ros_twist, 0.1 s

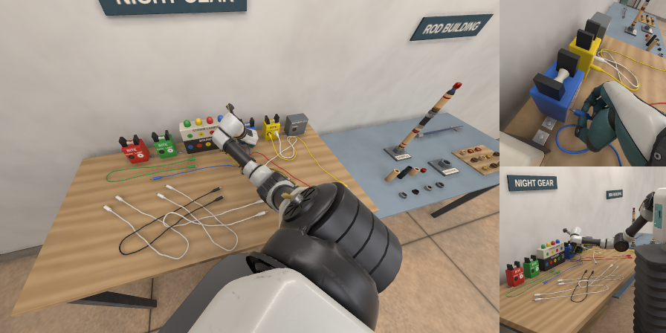R 471 -576 36, 37 -12 -92, -56 -82 -12, 0, tips 18 38 106, 18 59 108, 6 45 63, -10 43 55, -22 42 50. Base. Head -51 49. Camera 49 -66 627, 40 -51 -76, -78 -62 1

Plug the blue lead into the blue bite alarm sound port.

twist: {linear: {x: 0.004, y: 0.001, z: -0.001}, angular: {x: 0.00, y: 0.00, z: 0.00}}
gripper: {position: 0.000}
thumb: {thumb_x: 0.004, thumb_y: 0.016, thumb_z: -0.015}
index: {index_x: 0.005, index_y: -0.015, index_z: -0.010}
middle: {middle_x: 0.000, middle_y: 0.000, middle_z: 0.000}
ring: {ring_x: 0.000, ring_y: 0.000, ring_z: 0.000}
little: {little_x: 0.000, little_y: 0.000, little_z: 0.000}
cmd_vel: {linear: {x: 0.000, y: 0.000}, angular: {z: 0.00}}
head: {pan: 0.00, tilt: 0.00}
